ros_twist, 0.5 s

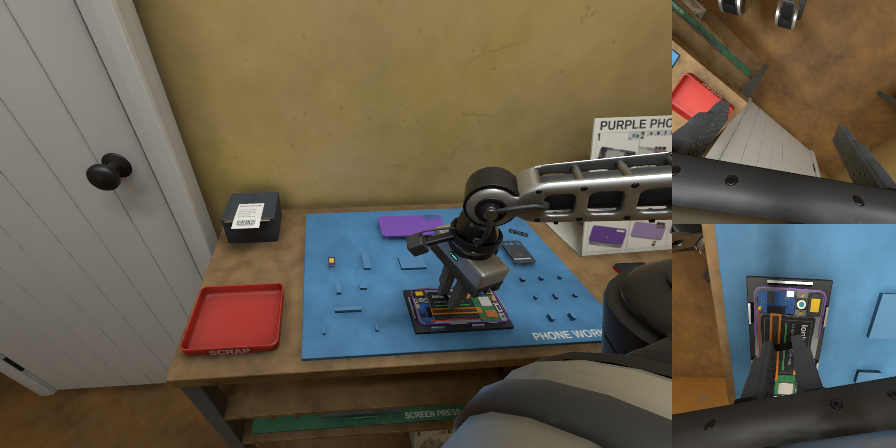R 248 -388 61, 0 0 -100, 96 -27 0, 18. L 300 150 305, 0 0 -100, 0 100 0, 110. Base. Head -35 39. Camera 110 -49 476, 63 -44 -64, -57 -82 0

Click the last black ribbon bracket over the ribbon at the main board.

right_twist: {linear: {x: -0.075, y: -0.084, z: -0.022}, angular: {x: -0.01, y: 0.00, z: -0.54}}
right_gripper: {position: 0.014}
left_twist: {linear: {x: 0.000, y: 0.000, z: 0.000}, angular: {x: 0.00, y: 0.00, z: 0.00}}
left_gripper: {position: 0.110}
cmd_vel: {linear: {x: 0.000, y: 0.000}, angular: {z: 0.000}}
head: {pan: 0.00, tilt: 0.00}
